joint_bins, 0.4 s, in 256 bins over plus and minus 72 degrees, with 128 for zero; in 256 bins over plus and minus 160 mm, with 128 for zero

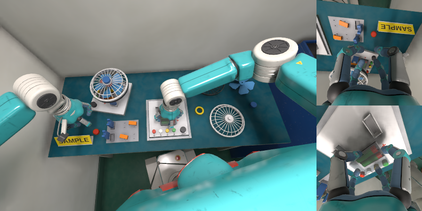R joints 71 17 -89 90 76 -71 -86, 346 2 56, -9 5 -99, -99 10 9, 46, tips 0 -29 121, 42 0 123, 0 30 121, -42 0 123. L joints 51 70 -56 115 80 -86 1, 401 322 181, 0 0 -100, -60 80 0, 35, tips 0 25 123, 24 0 124, 0 -24 123, -24 0 124. Torso joints 517. Base. Camera 168 91 694, 37 -9 -93, -29 -96 -2

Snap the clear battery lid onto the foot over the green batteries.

127 128 128 127 127 129 127 62 128 128 128 128 129 128 128 128 128 128 129 128 128 128 128 128 128 128 128 71 128 128 128 128 128 128 128 128 128 128 128 128 128 128 128 128
